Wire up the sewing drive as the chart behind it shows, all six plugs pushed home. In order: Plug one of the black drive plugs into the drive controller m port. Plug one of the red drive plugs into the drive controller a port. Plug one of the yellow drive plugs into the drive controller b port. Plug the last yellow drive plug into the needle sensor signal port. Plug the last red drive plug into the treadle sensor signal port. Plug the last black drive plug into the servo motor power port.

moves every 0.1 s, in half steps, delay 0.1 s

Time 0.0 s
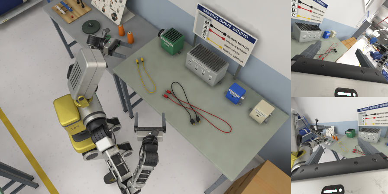C560 R491749377501514599600506498110e464806305 L462760479594513469475465410110e404814533

hold
B500500497
B500500488
B500500476
L501500498 B500500464
R499500497 B500500454
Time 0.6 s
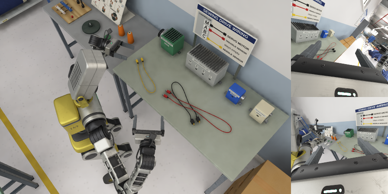C560 R489749372506514599600506493110e460806302 L466760476592513464471465411110e409814532

L501500498 B500500445
B500500437
B500500431
B500500426
B500500424
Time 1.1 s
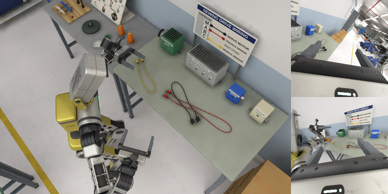C560 R477749350529514595595506470110e434806290 L478760457582513444451465420110e434814525

R498500499 B500500423
B500500424
R500500500 B500500427
L500500500 B500500433
B500500440
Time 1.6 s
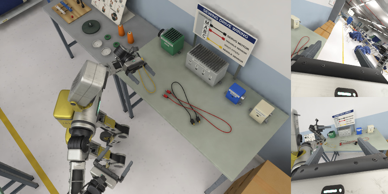C560 R456749328554514583583506445110e398806282 L487760430563513423430465437110e465814508

B500500448
B500500457
R502500501 B500500468
L499500502 B500500479
hold
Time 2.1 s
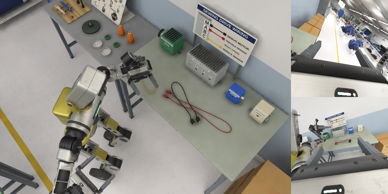C560 R441749319567514573573506432110e374806283 L489760413549513414421465449110e481814493

R502500501 L501500503 B505500498
B515500500
B527500500
R505502498 B537500500
B546500499
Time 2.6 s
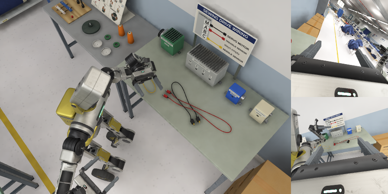C560 R448749316568514572572506431110e378806282 L497760411548513414421465450110e488814490

B554500499
B560500499
B564500499
B565500499
B565500500
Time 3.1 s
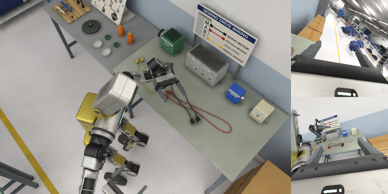C560 R478749307568514572572506431110e406806273 L527760401548513413420465450110e517814481

B563500500
B559500499
B552500499
B544500499
B535500500
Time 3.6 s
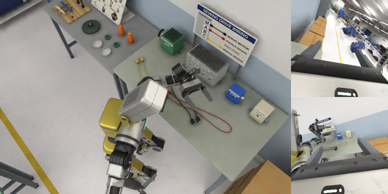C560 R509749297568515572572506431110e437806263 L558760391548514413420465451110e549814470

B525500500
B514500500
B504500502
B499500511
B499500524
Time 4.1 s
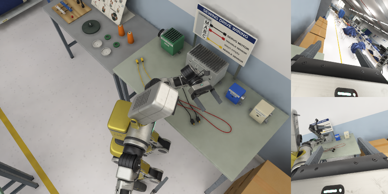C560 R518749294568514572572506431110e449806260 L566760389548513413420465450110e560814467

R504500502 B500500538
B501500550
L499500502 B501500560
B501500567
L501500503 B500500572
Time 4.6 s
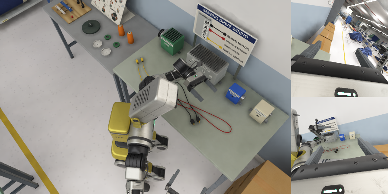C560 R534749305554514583583506445110e468805258 L564760407563513423430465437110e547814480

B500500574
R499500502 B500500573
B500500570
B500500565
B500500558
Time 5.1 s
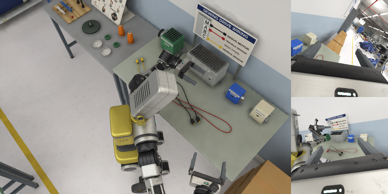C560 R554749326529515594595506469110e504805263 L556760432581513443450465421110e518815499

B500500548
B500500535
R499500497 L501500498 B500500522
hold
R499500497 L502500496
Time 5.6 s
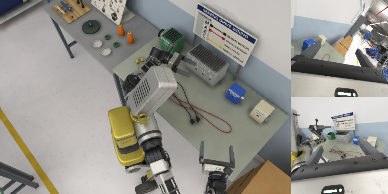C560 R561749339516515598598506483110e523805271 L549760444588513455462465414110e500815505

hold
hold
hold
L501518494504502505460
L503538486512502511460
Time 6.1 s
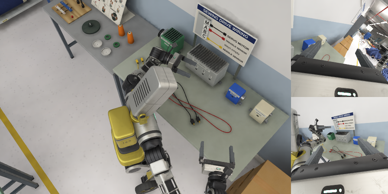C560 R561749338516514598598506483110e523806271 L549760444588514455462465414110e500814505

L503550481524504520460
L502558479530508528472
L504568475536510535500
L505576473538512539500
L505582469537516541500e532462488
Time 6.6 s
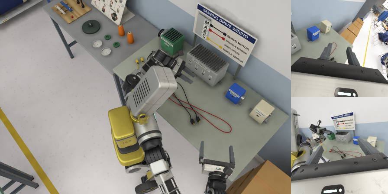C560 R561749338516514598598506483110e523806271 L550776438578546457463479410046e502809506

L505588466534520541500e528468486
L506596464533524540500e522476489
L505602462527530538500e518492487
L506606460520536531500
L507610458514542521500
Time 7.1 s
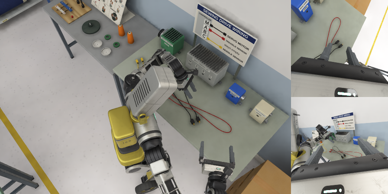C560 R561749338516514598598506483110e524806271 L552802428544581462448489416046e509802503

L507610458507546508500
L506604460501548498500
L507596463499548493500
L507588465498546487500
L505574469497540485500
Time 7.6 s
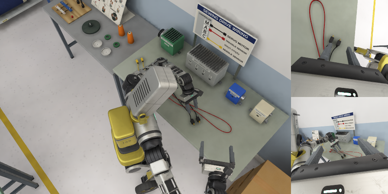C560 R561749338516514598598506483110e524806271 L554830417523585452417491445046e509817498

L503560474499532486500
L503544481499522488500
L503532486499512493500
L500520491500506496500
L501510494
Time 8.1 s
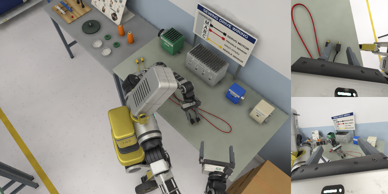C560 R561749338516514598598506483110e524806271 L555844411519582446406500466046e505826495

hold
hold
L499500502
hold
hold
hold
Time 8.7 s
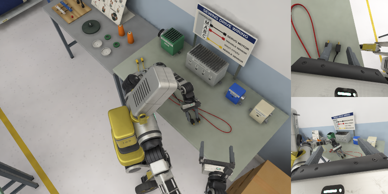C560 R561749338516514598598506483110e524806271 L555845411520582446406500466046e505826495

L500508500500498500483
L502520501
L499538502499496502500
L499550502499492502500
L500542500
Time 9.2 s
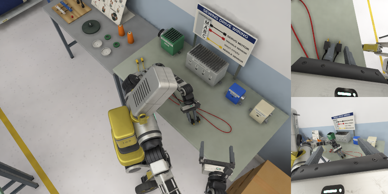C560 R561749338516514598598506483110e524806271 L555851411520582447407499464029e503828495

L500526500
L500516500
L500512500
hold
hold
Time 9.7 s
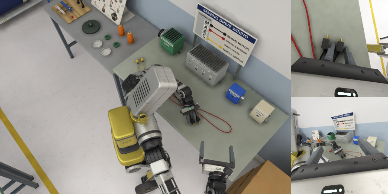C560 R561749338516514598598506483110e524806271 L555857411521582447407499462029e500831495

L500502500500500500471
hold
hold
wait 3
L499482502
L500458504497498501500
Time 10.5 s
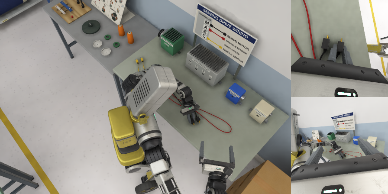C560 R561749338516514598598506483110e524806271 L555857411522582447408500462017e500831495

L500434513483490502500
L498424524468482505500
L497420539455476508500
L497424553447472510500
L495438568443470512500
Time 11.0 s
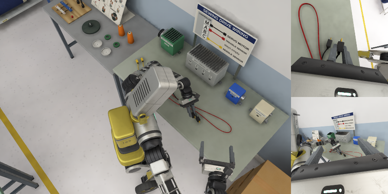C560 R561749338516514598598506483110e524806271 L555840417526570434413487452017e493828501

L495450581444470515500
L493466592446468516500
L493478596446468516500e386492518
L494488599448466517500e394494506
L493494601448464520500e403492498
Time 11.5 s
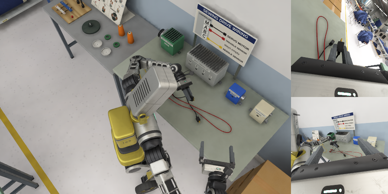C560 R561749338516514598598506483110e524806271 L552827439542534416433450446017e464826510

L492500603450464521500e413496489
L492502603453462520500e423504479
L494504604455460521500
L494504604455458521500
L494508604455456521500
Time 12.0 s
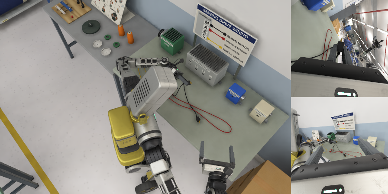C560 R561749338516514598598506483110e524806271 L550826467567508426463417458017e441825507

L494512604456454522500
L495520602459454521500
L497528598461454518500
L503540583465456515500
L508546566470462513500
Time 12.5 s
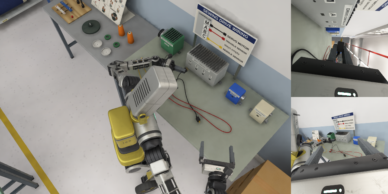C560 R561749338516514598598506483110e524806271 L548830494591499459492401486017e428827499

L515544547482476508500
L520536534492488502500
L518522521
L511510513499498502500
L506502506
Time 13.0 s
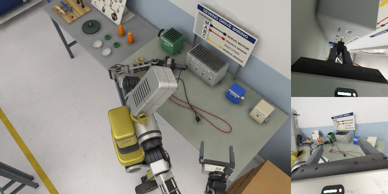C560 R561749338516514598598506483110e524806271 L552840507598499478499400500017e430833496

hold
L500500500
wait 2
L502502501
L505504503
L506506506
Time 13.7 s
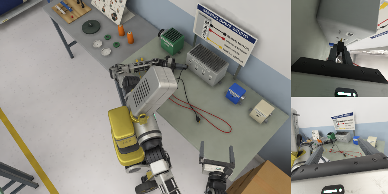C560 R561749338516514598598506483110e524806271 L553841507598500479500400501017e431832497

L506506506
L506506506501502498500
L508506507
L508506507
L506506506
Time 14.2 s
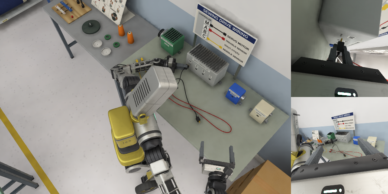C560 R561749338516514598598506483110e524806271 L555842509597499478499400500017e434834497

L508502507
L510500507
L510500507
L508500507
L510500507
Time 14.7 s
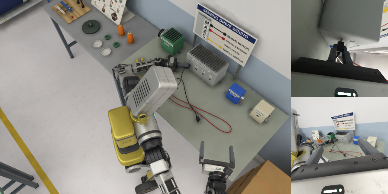C560 R561749338516514598598506483110e524806271 L557843511597499478499400500018e436834498

L511500508
L512500511
L514500512
L517500514
L519500515
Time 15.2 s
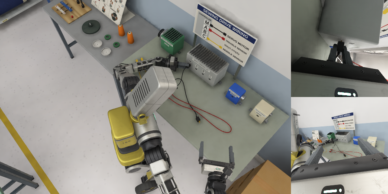C560 R561749338516514598598505483110e524806271 L558843512597499477499400500017e438834499

L517500514
L502500501500498500500
hold
hold
hold
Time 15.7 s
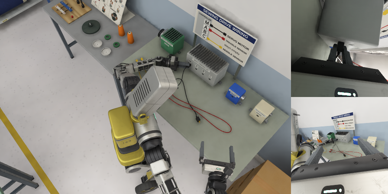C560 R561749338516514598598506483110e524806271 L559843512597499477499400500017e438834499

hold
hold
L501500498500498500500
L500500496
L498500495
hold
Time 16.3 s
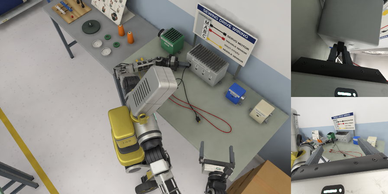C560 R561749339516514598598506483110e524806271 L559843512598500478500400500017e438834499

hold
L500500500500500500500
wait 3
L498500499500500500529
L499500497
hold
hold
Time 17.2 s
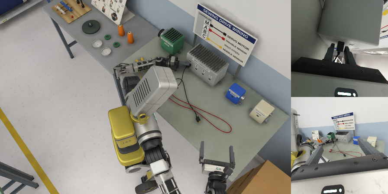C560 R561749338516514598598506483110e524806271 L559843512598500478500400500046e438834499

L494500499
L481500501
L466494504503502499500
L450482505506504501500
L446474503517510502500
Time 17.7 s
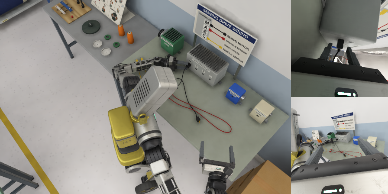C560 R561749338516514598598506483110e524806271 L554843512597500478500400500046e434833498

L462474498535520503500
L481478497550528504500
L490482497553532506500
L493484496556532505500
L493484496556530505500
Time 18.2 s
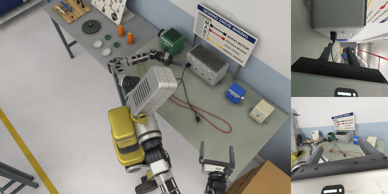C560 R561749338516514598598506483110e524806271 L545836512591514461500406466046e430821504

L493484496556530505500
L491484495556528505500
L491482495557528504500
L491482495557528504500
L491480495557526504500
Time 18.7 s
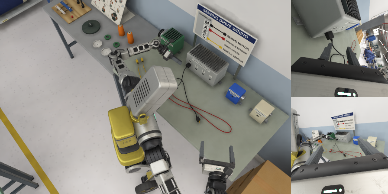C560 R561749338516514598598506483110e524806271 L543832511577543453489436424046e433809510

L489478494559522505500
L486476492560520507500
L481472490559516509500
L473466487555510512500
L462462486542496518500
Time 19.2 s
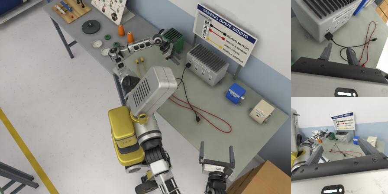C560 R561749338516514598598506483110e524806271 L540825509565570470473484405046e435804512

L459462487527484521500
L463468489509480521500
L471476491499484515500
L481486494497492510500
L488492496
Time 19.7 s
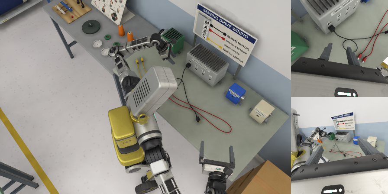C560 R561749338516514598598506483110e524806271 L530816506554584493484501401046e436802513

hold
L498500499
hold
hold
B500500501
B500500507
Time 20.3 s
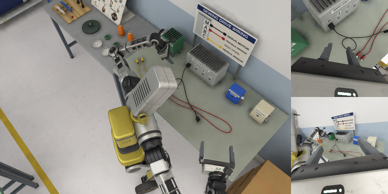C560 R561749338516514598598506483110e524806271 L528815505552585493485500401046e436802513

B500500517
L500500500 B500500528
B500500538
R501500503 L497500501 B500500546
L497500501500498500500 B500500554
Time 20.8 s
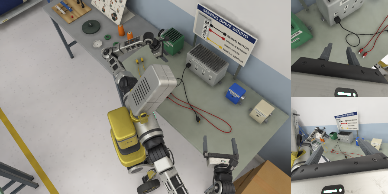C560 R566749348507514599600506492110e533806276 L517815511553585498495500400046e426802510

B500500561
B500500568
B500500573
B500500576
B500500578
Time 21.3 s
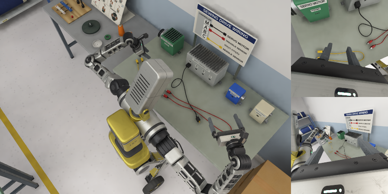C560 R573749374482515597598506518110e557806295 L484815519552585511521500402046e398802496

B500500579
B500500579
B500500578
R500500500 B500500575
B500500571
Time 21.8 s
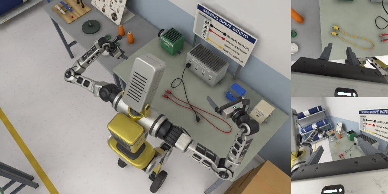C560 R572749405454515588589506546110e581805325 L445815518546585526549500413046e369802471

B500500565
B500500558
B500500551
B500500543
R501500498 B500500533
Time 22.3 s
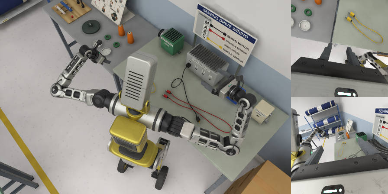C560 R566749429435515575576506565110e593805354 L416815510539585536567500426046e352802445

L502500501 B500500523
B500500513
R501500498 L502500501
hold
hold
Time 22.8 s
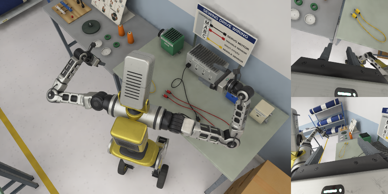C560 R563749434431514571572506569110e595806364 L409815507537585538571500430046e348802436

hold
R492516507497496501460
R483538514495492502460
R474560522492482502460
R464574528488472505472
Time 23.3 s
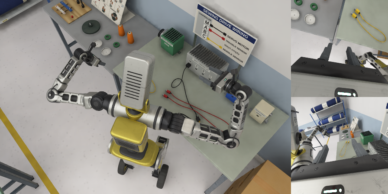C560 R561754436428516567569508572065e594808364 L409815507537585538571500430046e348802437

R457588534485466503500
R455596537484464500500
R455600537486468497500
R455602537488472493500
R453602536491476488500
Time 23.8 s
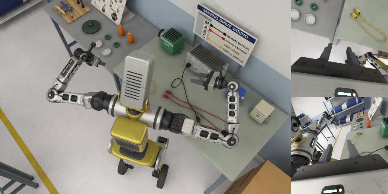C560 R549780445411523540544519588046e594811366 L409815507537585538571500430046e348802437

R454602539492482482500
R454602539493488476500
R454604539495494472500
R451606540496500466500
R453606541494508460500
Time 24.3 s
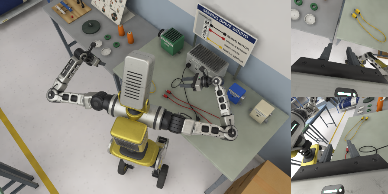C560 R535808455413543525536518592046e595813375 L409815507537585538571501430046e348802437

R454604539492514455500
R457602538493518453500
R462592536494520456500
R467580532496520461500
R475562525498516470500
